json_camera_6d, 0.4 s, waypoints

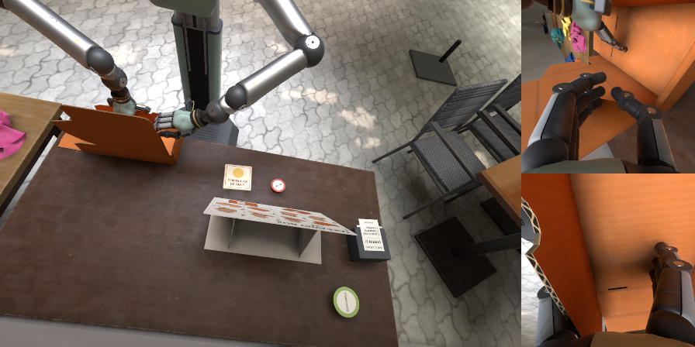R -525 -195 1005, -17 52 84, -8 84 -54, 126, tips 0 -76 145, 23 74 147, 0 74 146, -23 74 146. L -352 -147 855, -93 21 31, 38 41 83, 8, tips 0 13 145, 23 -12 146, 0 -12 146, -23 -15 148. Base. Camera 883, 16 -46 -87
{"right": {"position": [-0.525, -0.195, 1.005], "rotation": [0.983, 0.155, 0.101, -0.078, 0.840, -0.537], "gripper": 0.126, "thumb": [0.000, -0.076, 0.145], "index": [0.023, 0.074, 0.147], "middle": [0.000, 0.074, 0.146], "ring": [-0.023, 0.074, 0.146]}, "left": {"position": [-0.352, -0.147, 0.855], "rotation": [-0.046, -0.886, 0.461, 0.375, 0.413, 0.830], "gripper": 0.008, "thumb": [0.000, 0.013, 0.145], "index": [0.023, -0.012, 0.146], "middle": [0.000, -0.012, 0.146], "ring": [-0.023, -0.015, 0.148]}, "base": [0.000, 0.000, 0.000]}

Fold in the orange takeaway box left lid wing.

{"right": {"position": [-0.528, -0.193, 1.016], "rotation": [0.982, 0.156, 0.109, -0.086, 0.874, -0.477], "gripper": 0.117, "thumb": [0.000, -0.075, 0.145], "index": [0.023, 0.069, 0.149], "middle": [0.000, 0.068, 0.149], "ring": [-0.023, 0.068, 0.149]}, "left": {"position": [-0.291, -0.164, 0.877], "rotation": [-0.046, -0.887, 0.460, 0.374, 0.412, 0.831], "gripper": 0.008, "thumb": [0.000, 0.014, 0.145], "index": [0.023, -0.012, 0.146], "middle": [0.000, -0.012, 0.146], "ring": [-0.023, -0.013, 0.147]}, "base": [0.000, 0.000, 0.000]}
